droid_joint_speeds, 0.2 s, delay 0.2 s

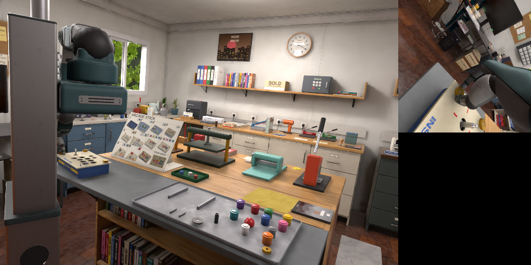R joints -90 74 88 -23 -23, 61 610 76, 23 10 -97, -30 95 3, 7, tips 15 30 124, 16 61 125, 6 43 72. Torso joints 860. Base. Camera -138 -836 452, 58 80 -16, 82 -57 9

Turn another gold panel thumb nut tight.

[0.03, 0.00, -0.03, 0.11, 0.47, 1.00, 0.000, 0.000, 0.000, 0.000, 0.000, 0.000, 0.000, 0.001, -0.013, 0.000, 0.000, 0.000, 0.00]
